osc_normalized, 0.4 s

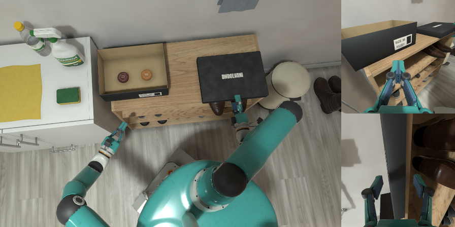R 181 -564 19, 69 -69 -22, -16 16 -98, 69. L 522 -122 66, 16 -97 -17, -98 -14 -12, 0. Camera 236 -109 1211, 13 -17 -98, -78 -62 0

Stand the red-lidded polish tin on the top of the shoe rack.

[0.000, 0.000, 0.000, 0.000, 0.000, 0.000, -0.62, 0.000, 0.000, 0.000, 0.000, 0.000, 0.000, 1.00]
